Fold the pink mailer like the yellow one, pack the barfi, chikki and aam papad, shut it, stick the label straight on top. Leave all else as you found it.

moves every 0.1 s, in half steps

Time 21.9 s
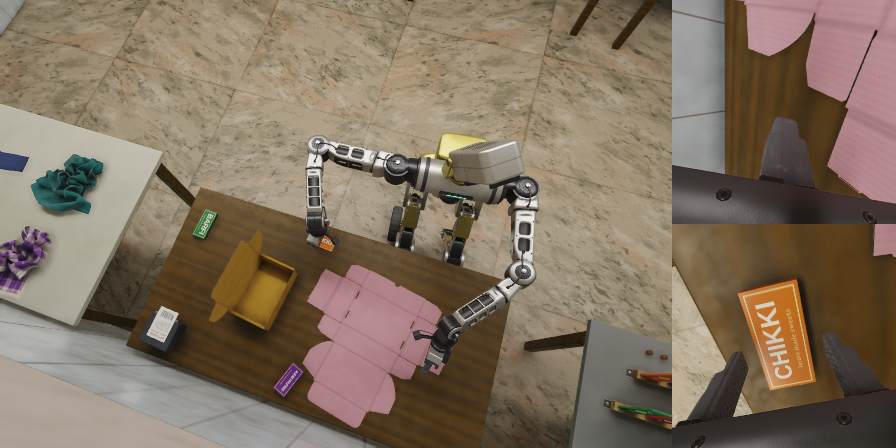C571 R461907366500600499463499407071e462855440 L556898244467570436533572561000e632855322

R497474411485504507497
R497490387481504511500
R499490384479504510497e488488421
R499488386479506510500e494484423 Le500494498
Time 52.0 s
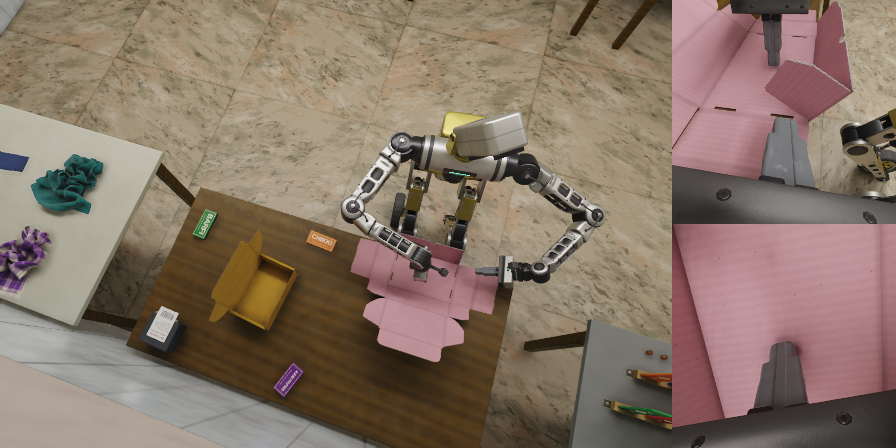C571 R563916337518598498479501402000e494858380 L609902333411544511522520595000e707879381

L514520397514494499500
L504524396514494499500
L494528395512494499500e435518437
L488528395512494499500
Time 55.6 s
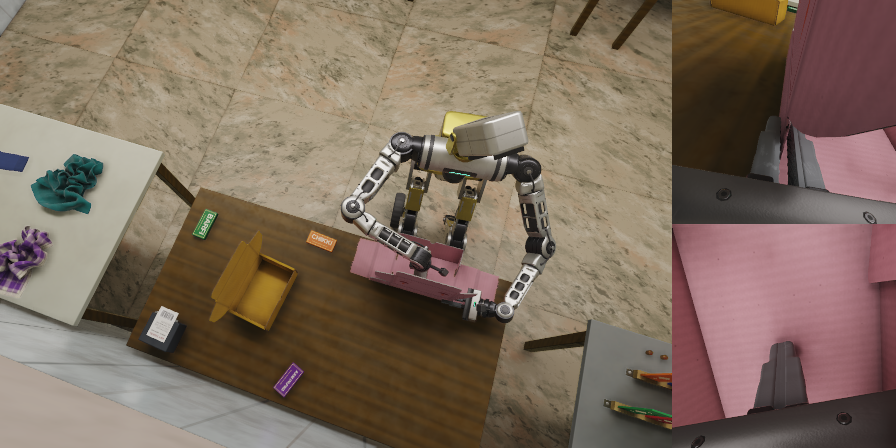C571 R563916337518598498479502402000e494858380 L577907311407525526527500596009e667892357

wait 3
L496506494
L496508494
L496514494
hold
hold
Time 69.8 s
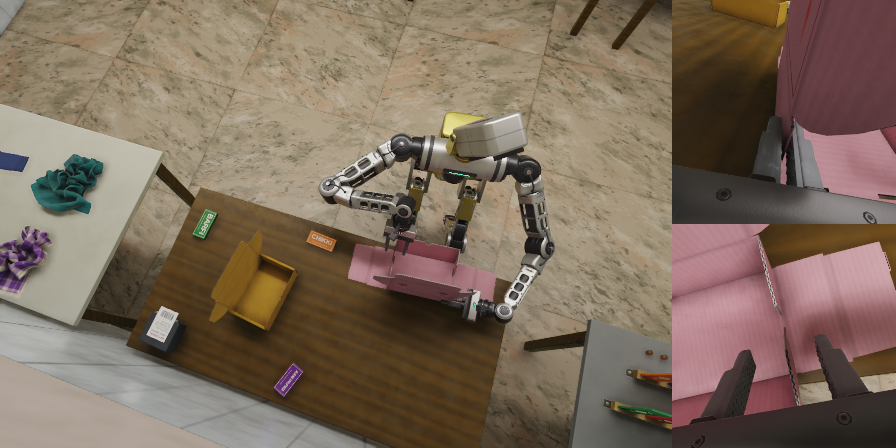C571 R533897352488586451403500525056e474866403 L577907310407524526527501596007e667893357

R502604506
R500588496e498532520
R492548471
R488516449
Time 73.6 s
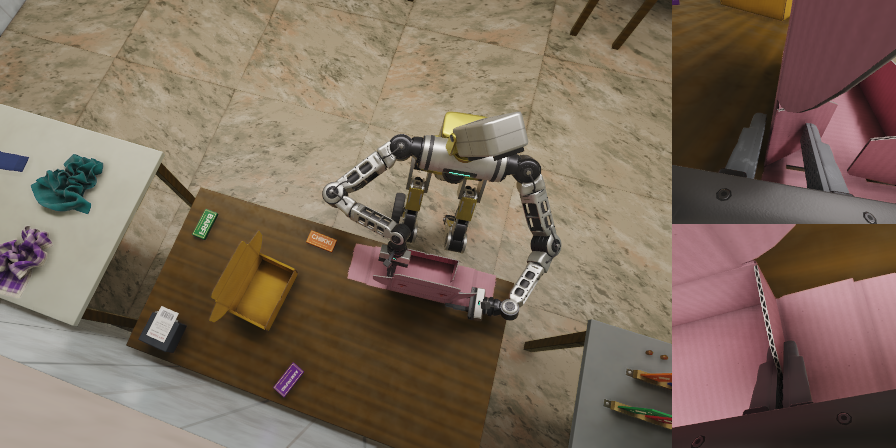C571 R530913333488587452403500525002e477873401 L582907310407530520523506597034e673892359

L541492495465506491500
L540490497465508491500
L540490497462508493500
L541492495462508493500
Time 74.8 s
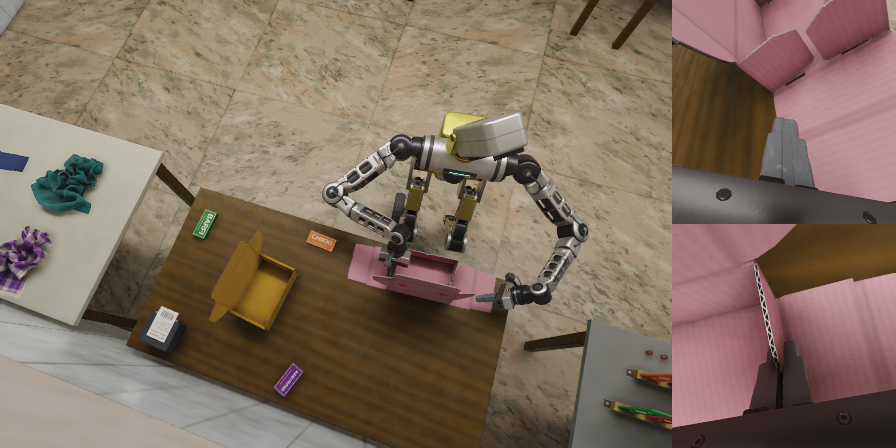C571 R530913333488587452403500525002e477873401 L609904310416555498544569558000e696885370

L540502503464508493500
L540502503464506493500
L542502503463506491500
L542502501463508491500
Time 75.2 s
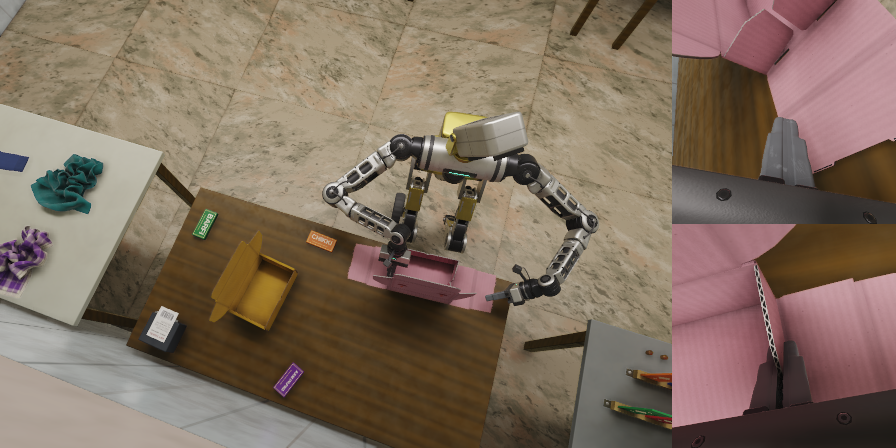C571 R530913333488587452403500525002e477873401 L618905311419557486550579535000e703881377

R498506502497500490500 L542502501463508491500
R496506502494500477500 L542504503464508493500
R494506502492500469500 L542504503464508493500
R496506502492500471500 L540506503462506493500
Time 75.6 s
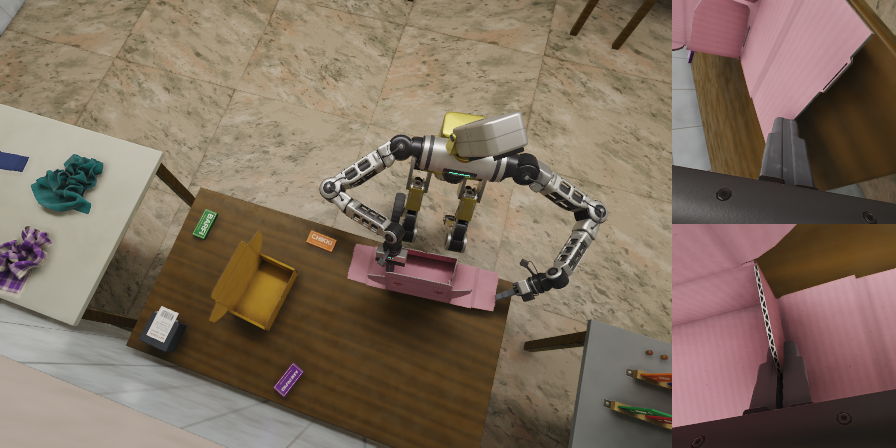C571 R529913333500586449404514524002e474873407 L627905311421557475556582509000e710877385

R498506502495500482500 L542506503463506491500
L536506505465508491500
R500506502 L497506508478506494500
L455508512492502499500
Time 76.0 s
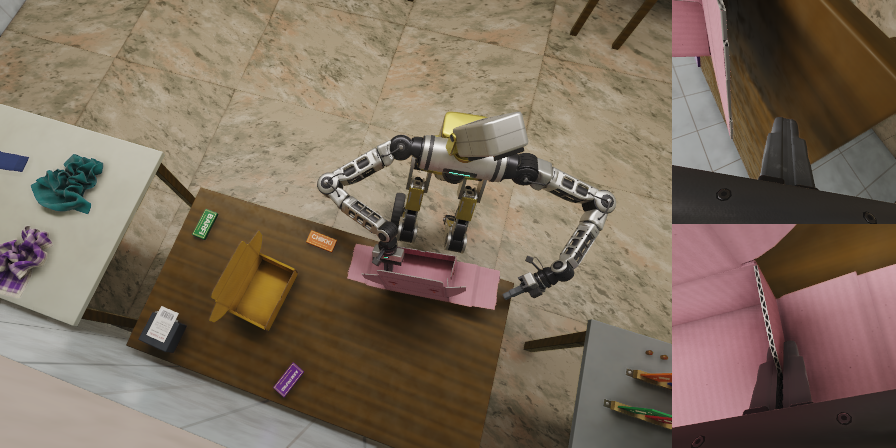C571 R529913333506585448405522524002e472873411 L633906312423554466560579488000e715872391

L429506514
L429506514
L453504510
hold
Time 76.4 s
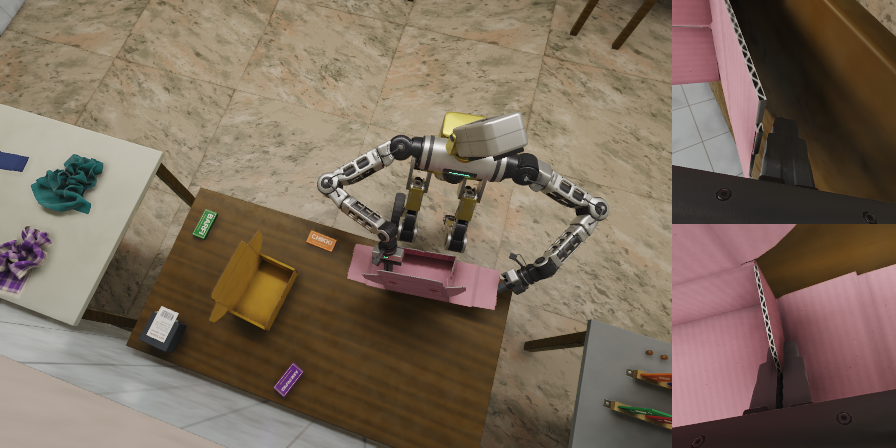C571 R528913333506585448405522524002e472873411 L619908315423553466560579487000e711878387

L498500500
hold
L498496500
R502506502501500508500 L480472504500500496500
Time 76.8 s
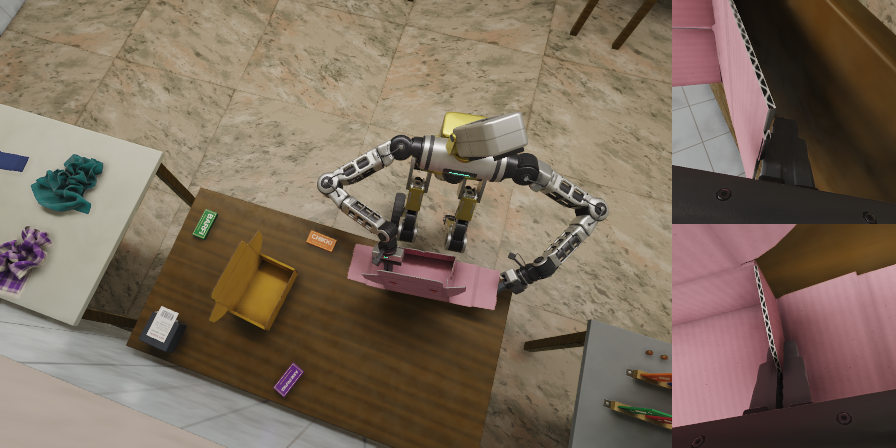C571 R528913333506585448405521524002e472873411 L619907316423553466560579487000e711878387

R504508502504500520500 L455442508498500494500
R506508500506500529500 L441428511497500488500
R506508500506500529500 L437432513495500482500
R502510500504500520500 L435444513494500473500
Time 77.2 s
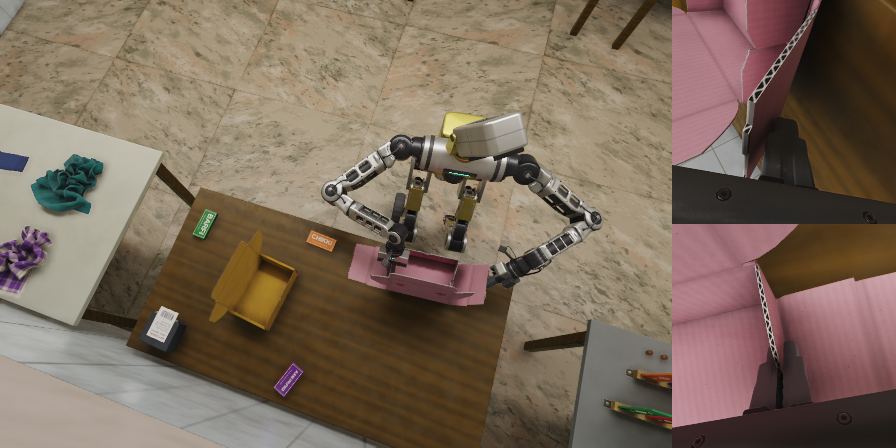C571 R530913333491587451403503524002e476874403 L606893318429561464569571485000e705879377

R500512502 L435458513495500467500
L437470513493500465500
L437482513493500465526
L437492515493500467500
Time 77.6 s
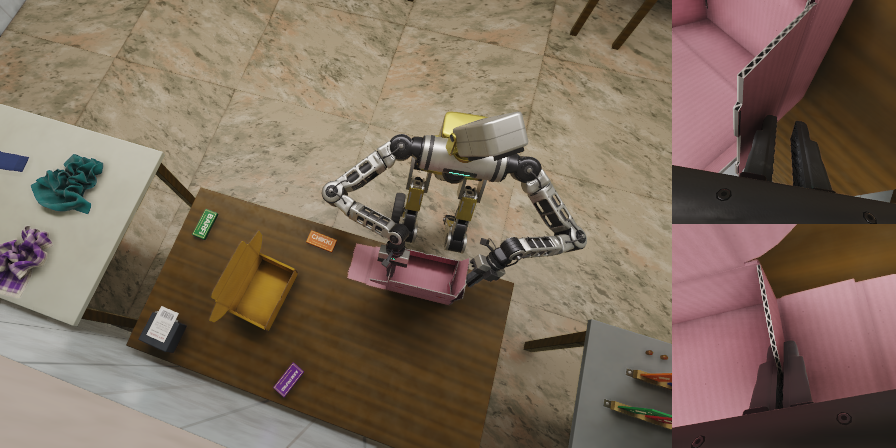C571 R529913333491587451403503525002e477874402 L593887321447575460585550482026e688878360

L441496513493500467500e411470437
L445500514495502467500
R508514503 L441508515497504468540
L451526516497506468540
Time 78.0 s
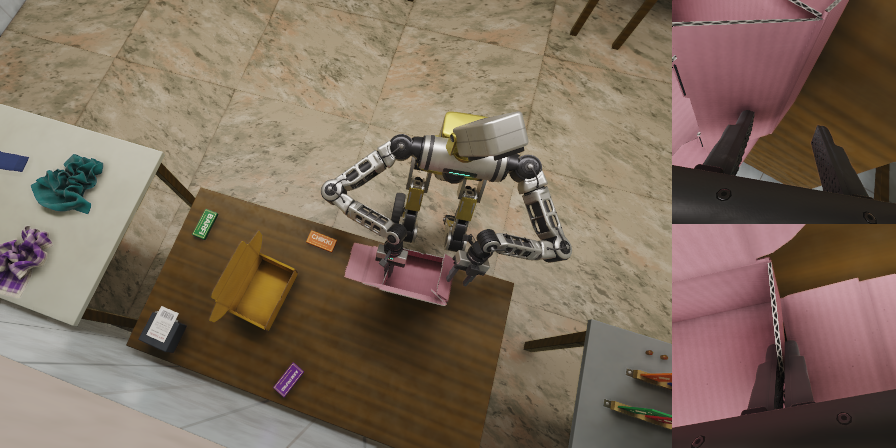C571 R528913333490587451403503525003e476873404 L584887323468583455595526481064e670871348

L465540511495506467515
L494544500495502465500
L500548500495500467500
L506564498498500478500
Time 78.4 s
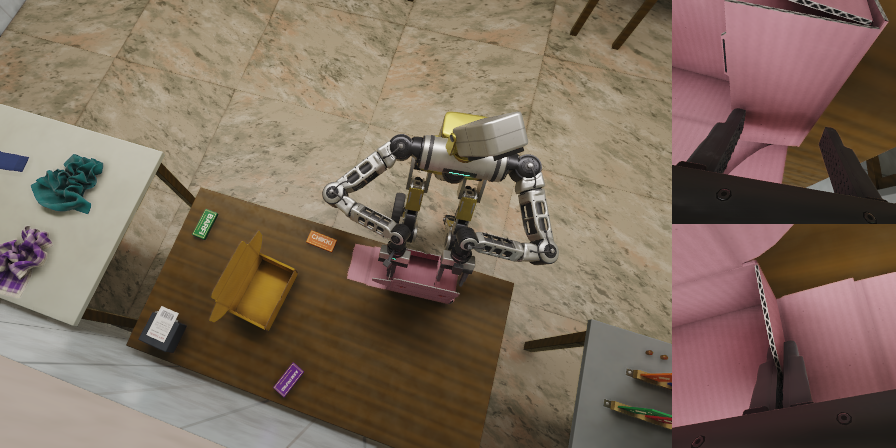C571 R529913333488587452403500525002e477874401 L582896323488586450598501480070e658869345

L508580499501500492493
L514576495
L518562497502502498477
L520552496
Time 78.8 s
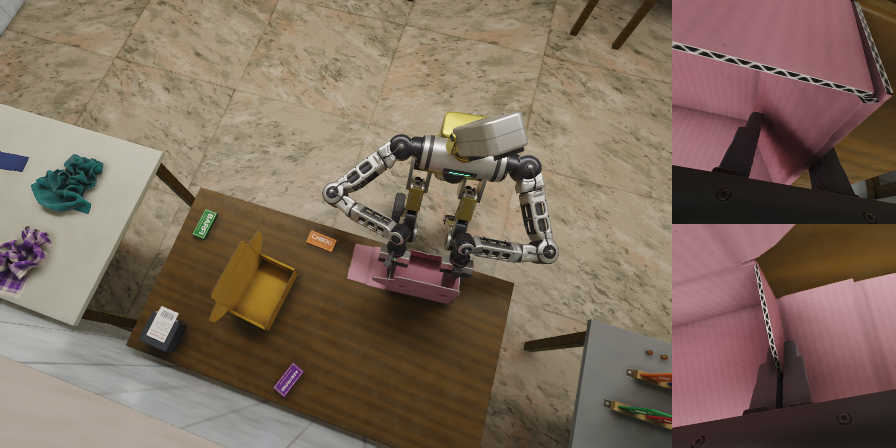C571 R529913333488587452403500524002e477874401 L585909323490586451598500479040e661876347

L520528496502500500479
L529516492500500500500
L531512492e533496509
L523510494
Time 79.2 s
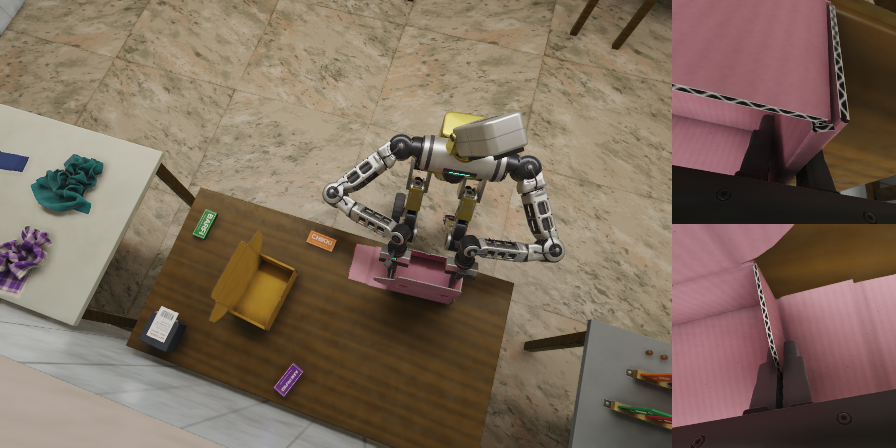C571 R530913333489587452403501523002e478874401 L590911322488586450598501478020e667877349

L510510497502498498487
L498512500502498496500
L492514501
L490524501
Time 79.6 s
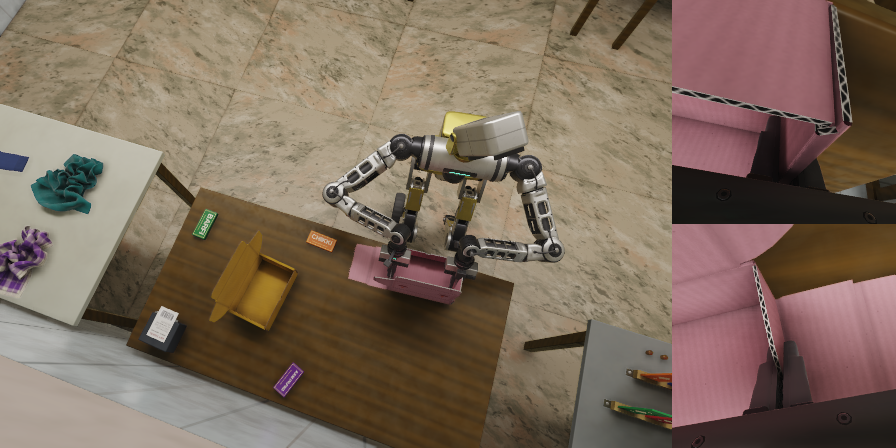C571 R530913333489587452403501523002e477873401 L589911322488586450598500478009e666877349

L494534502502498498497
L498536500
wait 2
R498504496500500500500
hold
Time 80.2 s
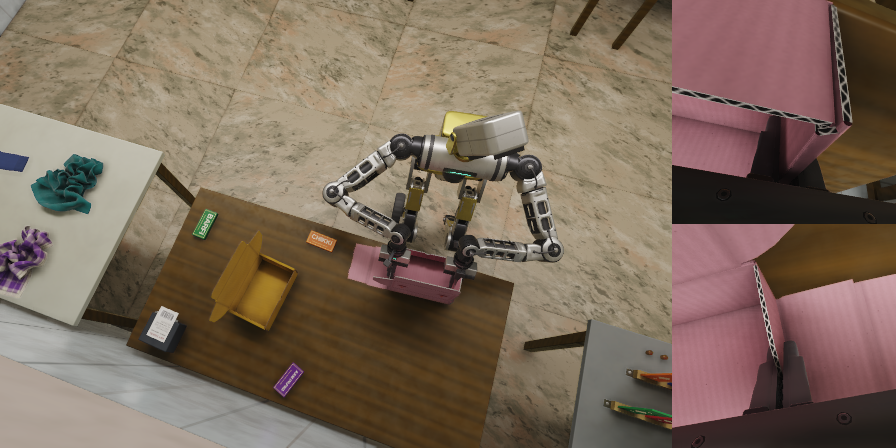C571 R530913333488587452403500524002e477873401 L588911322488586450598500478009e666877349

hold
hold
R500502498500500500500
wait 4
R500502498500500500514 L500540500
R498502498500500500538 L500544500
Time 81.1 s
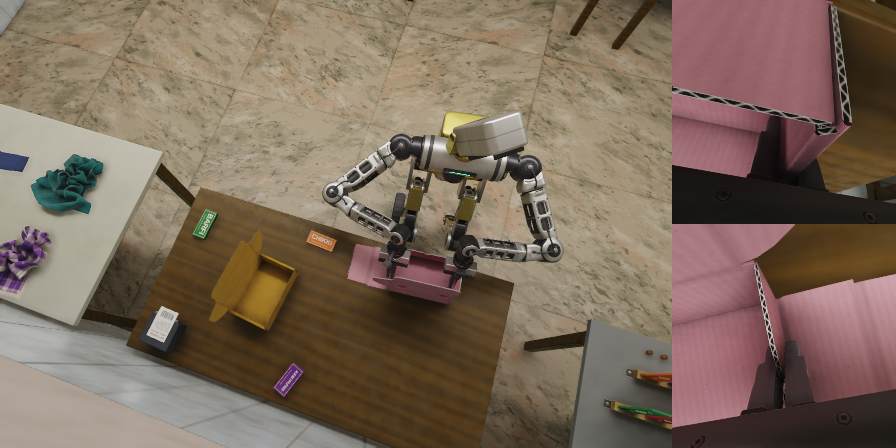C571 R529913333489587452403500523020e477873401 L588911322489586450598500478009e665877349

R496498496 L500546500
R494488496500502500500 L500548500
R496458504500500500500
R495432514500496500500
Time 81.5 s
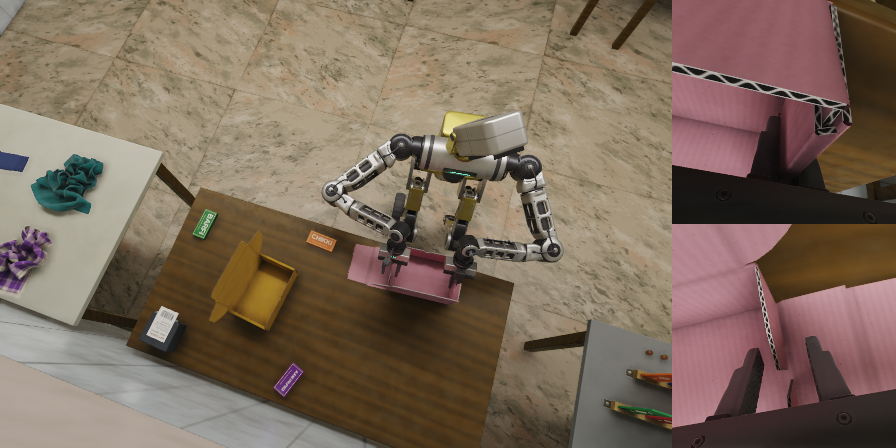C571 R529906334489586451403500523040e477872401 L588911322489586450598500478009e665877349

R491422517
R481430517500496500500 L500548500502498498505
R453452506 L500550500
R426474496
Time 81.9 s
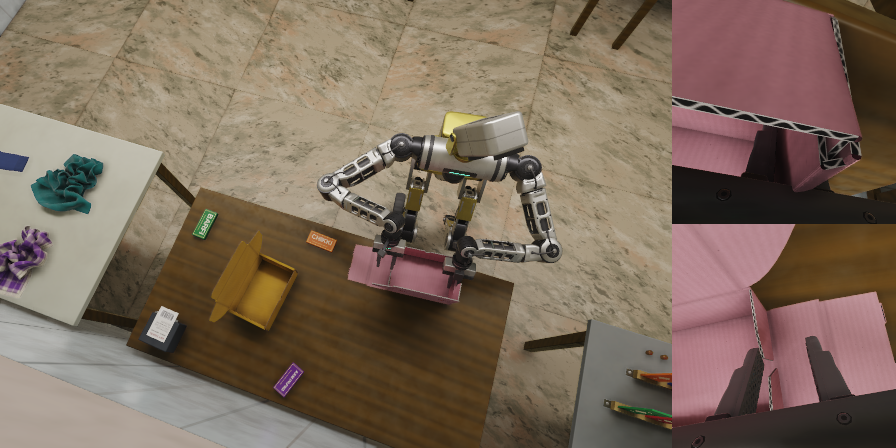C571 R522893337490586450402500521040e473865405 L588914322489587452598500478014e665878349

R412482493
R418488495
R448494496
hold
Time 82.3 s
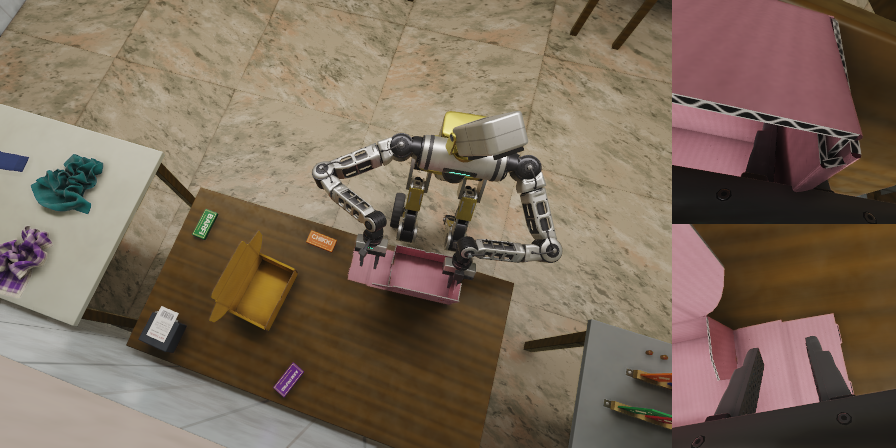C571 R508890337490586450402501521040e468863416 L588914322489587453598500478014e665878349

hold
R500502498
L500524496496498500505
L502504496
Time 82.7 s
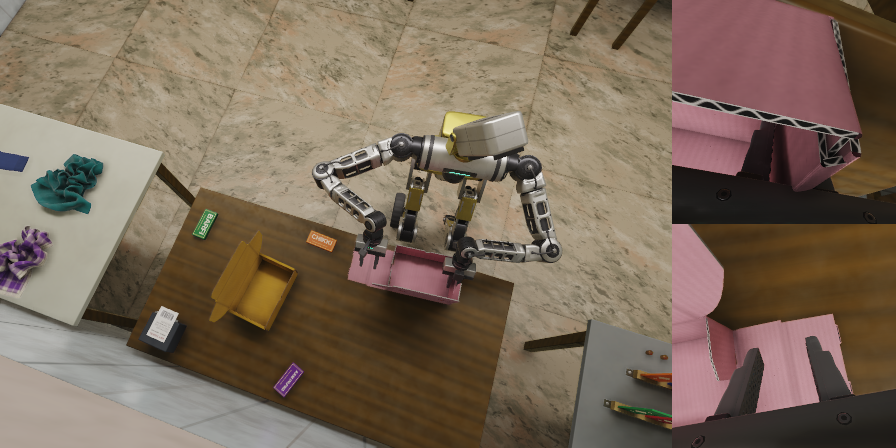C571 R508890337490586451402500521040e468863416 L588914323489588454598500479019e665878349

L500484496
L500482494
hold
L506500496
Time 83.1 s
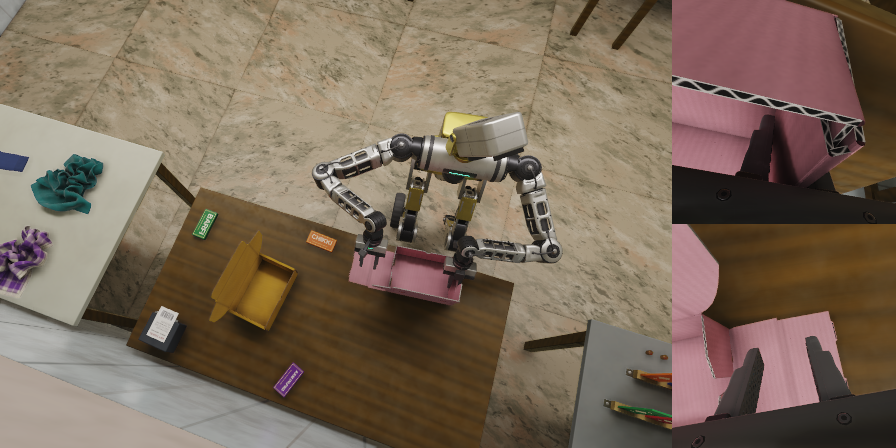C571 R508890337490586451402500521040e468863416 L588912322490587452598500479019e665877348

L510504497
L506506498
L498504500498500500491
L494502502498500500491
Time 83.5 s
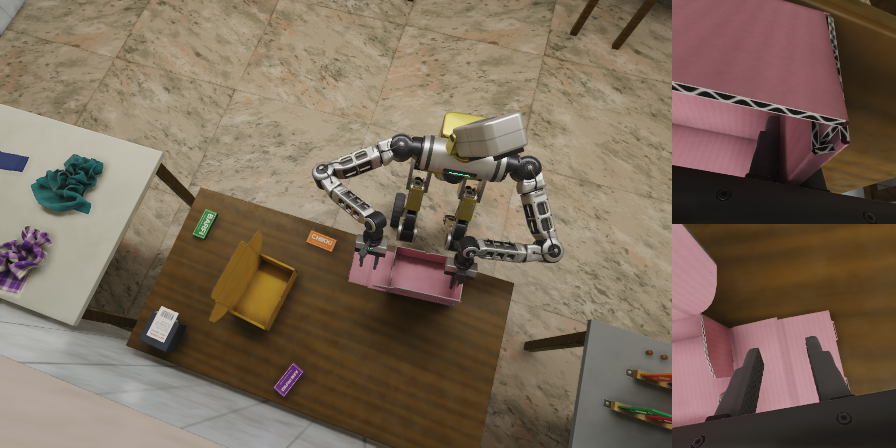C571 R508891336490586451402500521040e468862416 L589912322490587451598500479010e666877349

L494506502500500500496
L494514502
L496522502500500500496
L498524500
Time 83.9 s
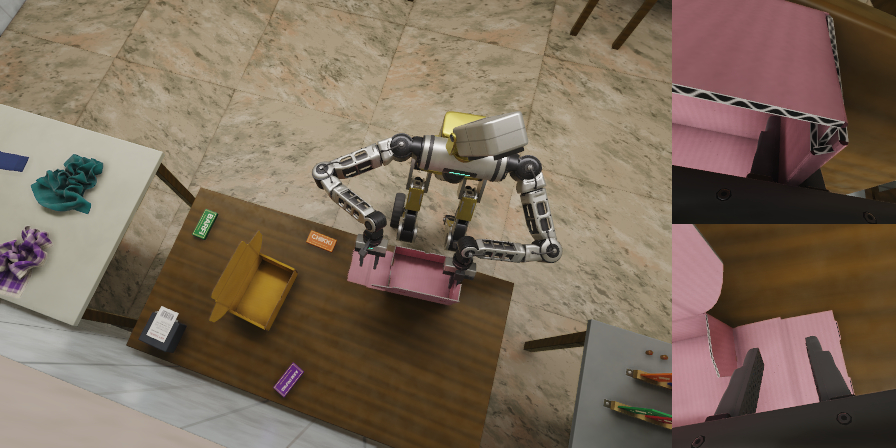C571 R508890337490586451402500521040e468862416 L588913322490587452598500479009e665878349

L500524500
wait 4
L500530500
L500536500
L500540500
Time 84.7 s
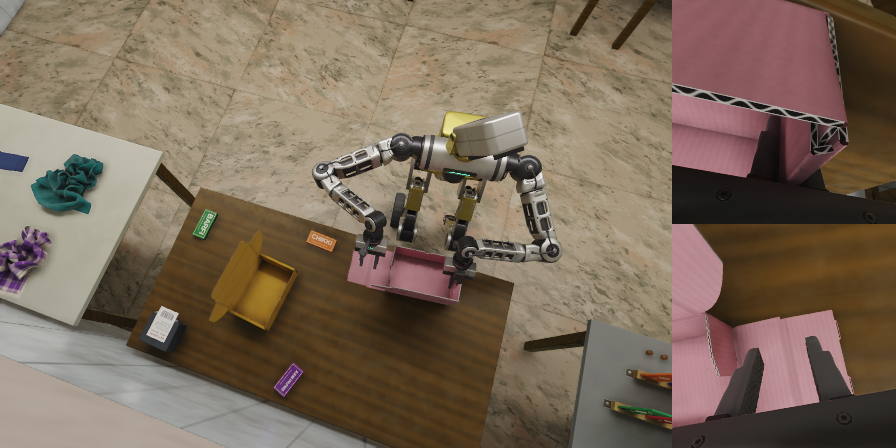C571 R508890337490586450402500521040e468862416 L588913322490587452598500479009e665878349

L500544500498500500505
L500546500
L500540498
L502538496
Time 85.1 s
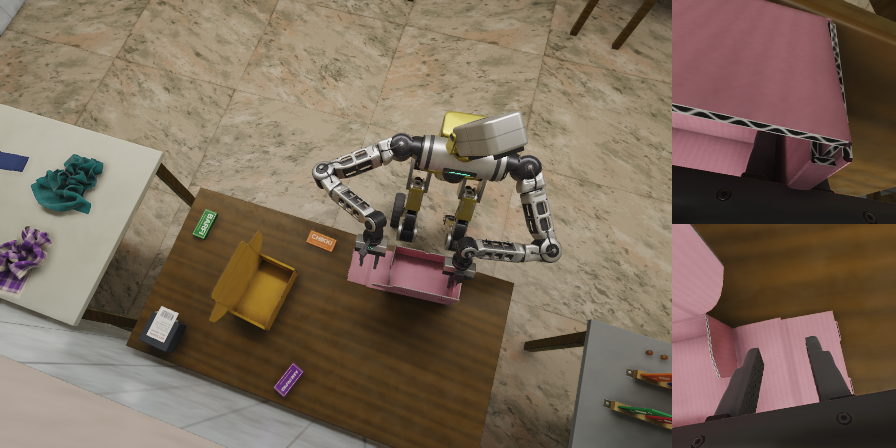C571 R508890337490586450402500521040e468863416 L588914322489588453598501479014e665879349

hold
hold
hold
hold
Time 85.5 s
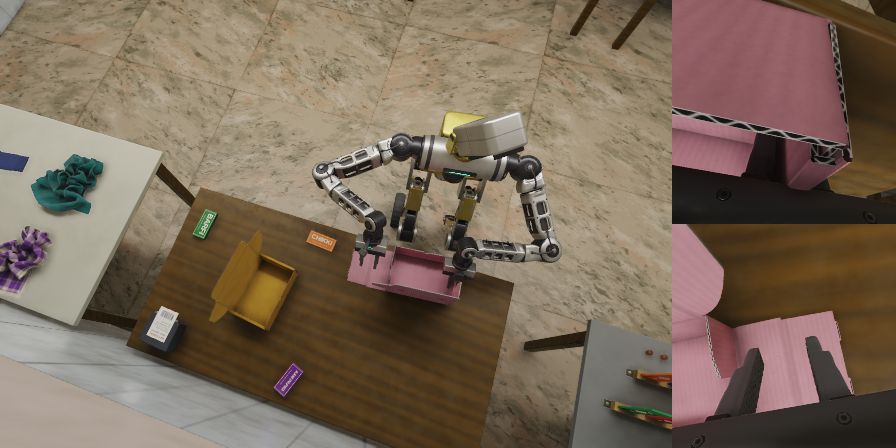C571 R508890337490586450402500521040e468863416 L588914322489588453598501479014e665879349

hold
hold
R484512495494488498500 L500514494
R470520494486476497460 L496496494
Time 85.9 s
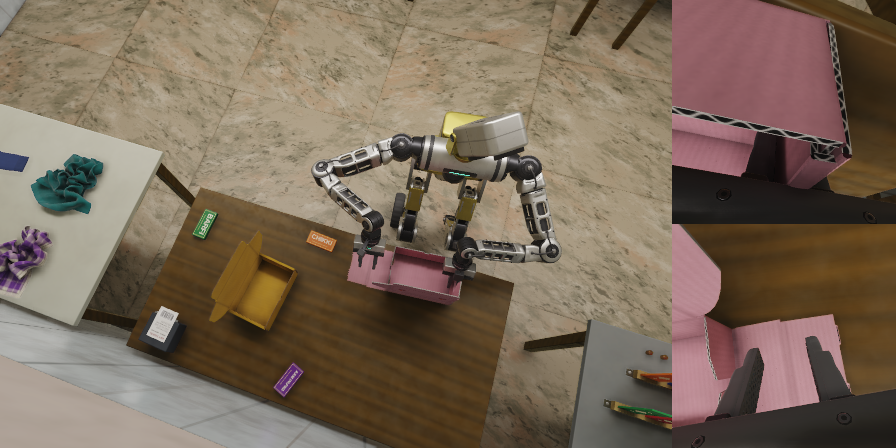C571 R506892336493585448401502515037e467863418 L588914322490588454598500479014e665879349

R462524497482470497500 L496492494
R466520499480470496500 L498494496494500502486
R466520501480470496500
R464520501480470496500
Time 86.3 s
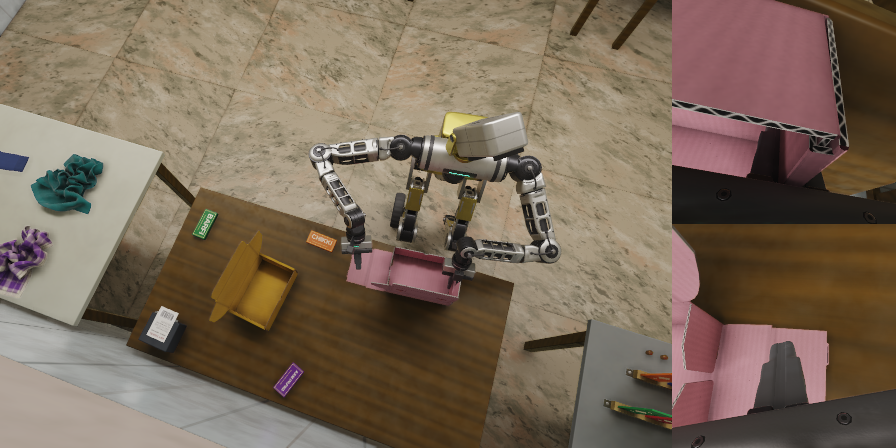C571 R498896336508577436400505492000e464861435 L587913322489587452598500479009e664878349

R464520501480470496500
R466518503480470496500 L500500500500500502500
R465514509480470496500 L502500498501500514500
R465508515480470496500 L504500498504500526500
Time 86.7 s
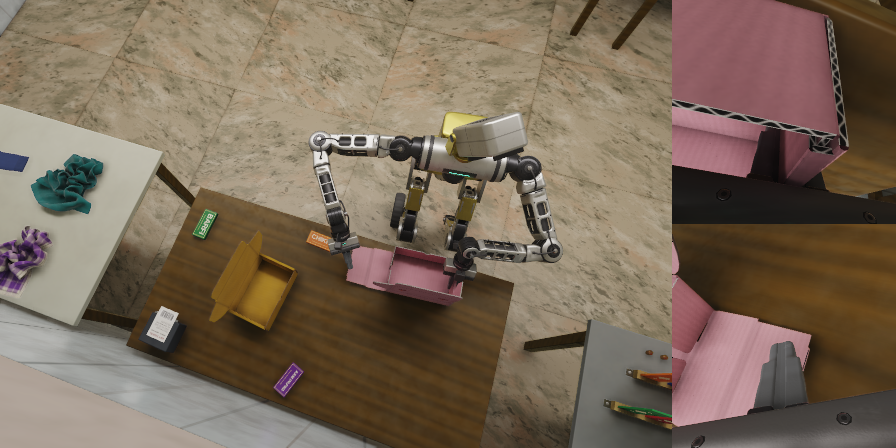C571 R491900338525567430405505470000e464857446 L588913321484586452598507479009e666879349

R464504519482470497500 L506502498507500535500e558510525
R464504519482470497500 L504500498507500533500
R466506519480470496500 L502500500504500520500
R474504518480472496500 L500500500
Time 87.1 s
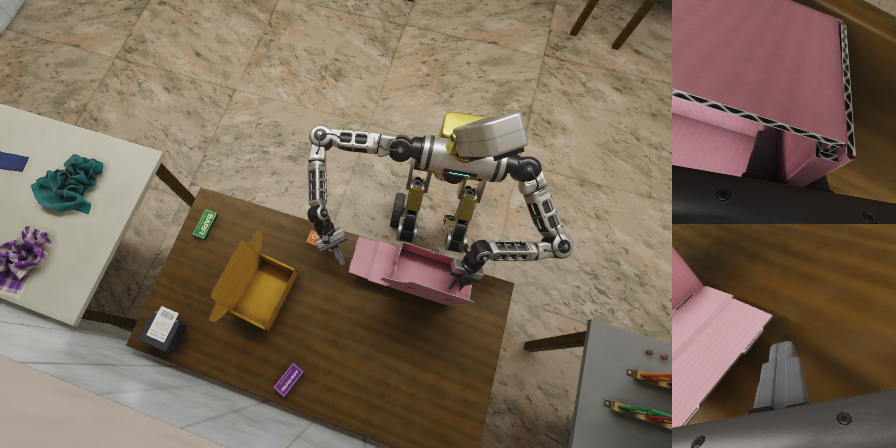C571 R483901342542556429413502450000e464854451 L589913321468584456595525480015e676881354

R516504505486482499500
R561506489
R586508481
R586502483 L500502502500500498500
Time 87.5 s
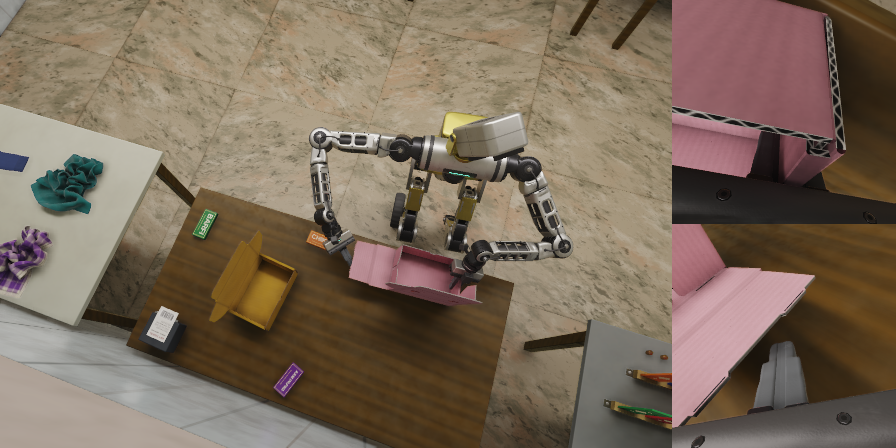C571 R495902340546553429416500446000e464856450 L589913321468584456595525480009e676881354

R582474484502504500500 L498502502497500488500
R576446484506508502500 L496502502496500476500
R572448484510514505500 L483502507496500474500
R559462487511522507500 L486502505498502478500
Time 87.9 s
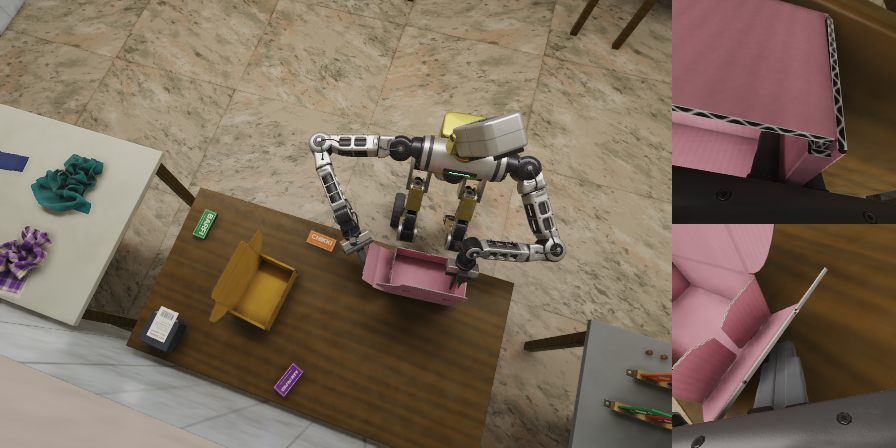C571 R510893337539558429412501452000e464858445 L588913321485586451598506480009e669879350

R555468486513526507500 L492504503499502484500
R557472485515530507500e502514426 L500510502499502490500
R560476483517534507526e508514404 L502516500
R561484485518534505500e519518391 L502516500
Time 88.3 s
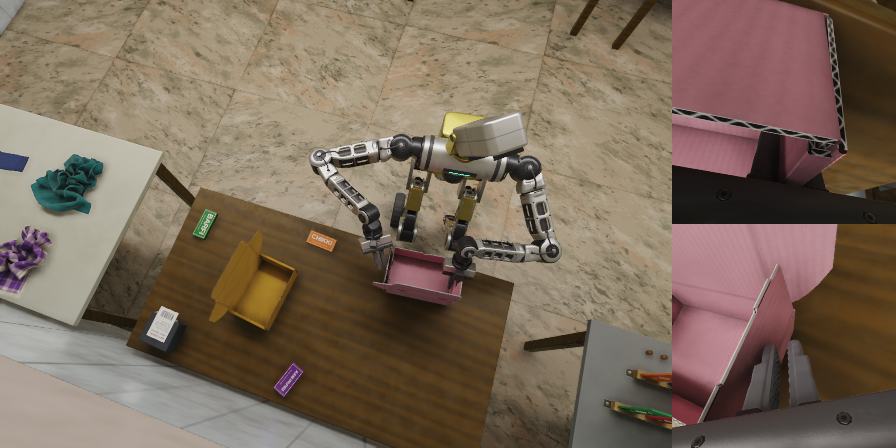C571 R522887334520568430404500473024e464861430 L587913321489586451598501479009e665878349

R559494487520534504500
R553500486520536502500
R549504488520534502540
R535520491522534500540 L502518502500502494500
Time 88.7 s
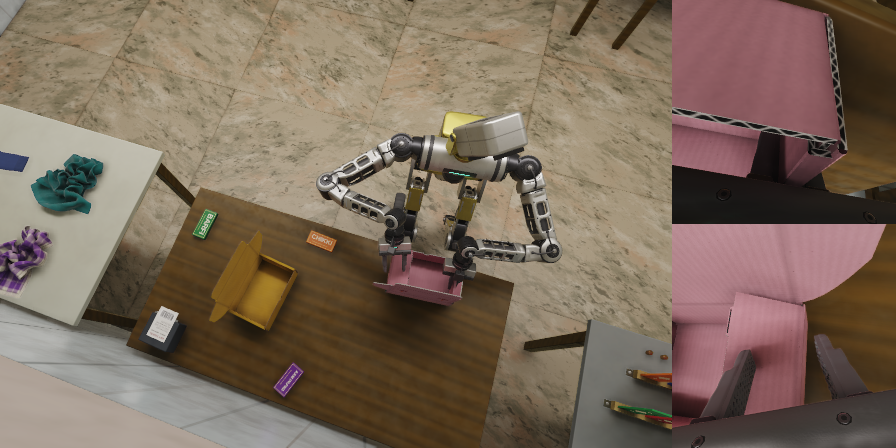C571 R533887332502578437400500497065e472864406 L588913321489586451598501480009e665878349

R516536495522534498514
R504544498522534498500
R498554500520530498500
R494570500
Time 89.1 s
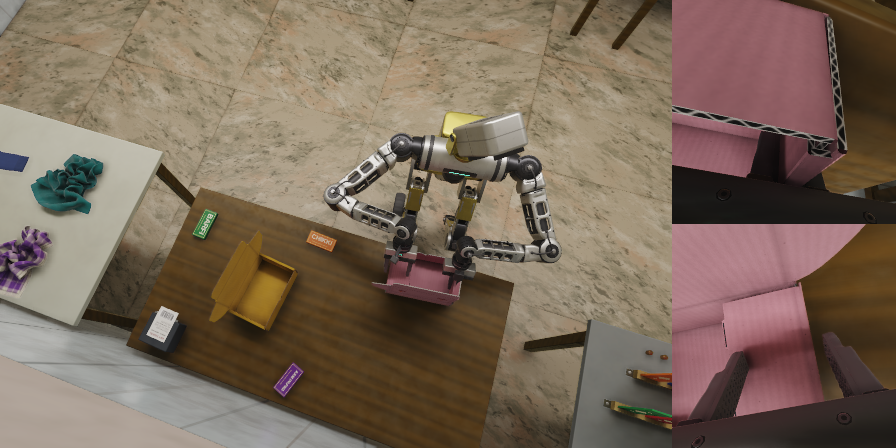C571 R534897332490586450402500520070e479866395 L588913321490586450598500480009e664878349

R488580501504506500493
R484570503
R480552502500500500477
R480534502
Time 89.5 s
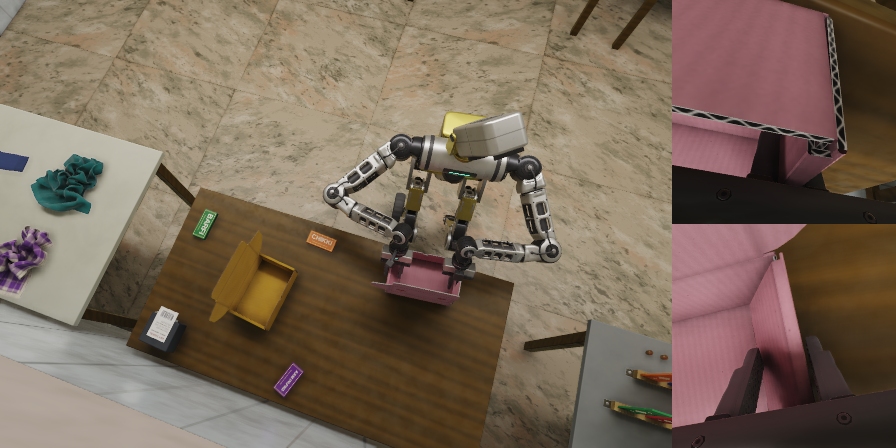C571 R532909332490586451402501521040e478872399 L588913321489586450598500479009e665878349

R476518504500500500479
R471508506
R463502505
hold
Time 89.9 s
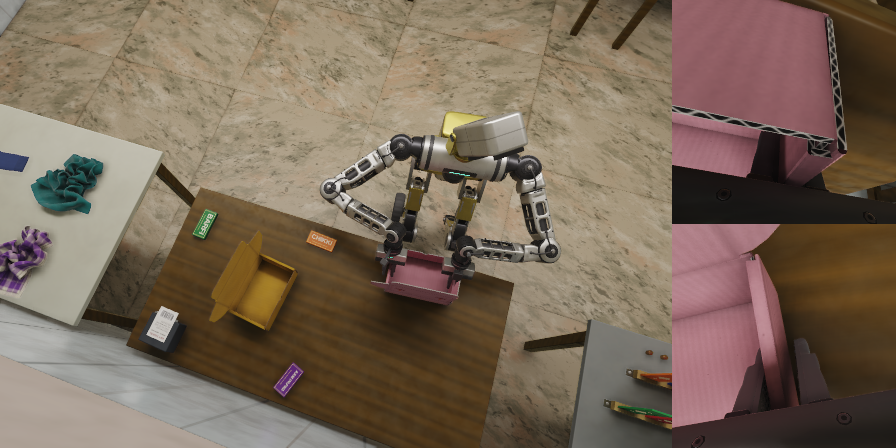C571 R527911334492586450402502520021e475872404 L587913322489586450598500479009e664878349

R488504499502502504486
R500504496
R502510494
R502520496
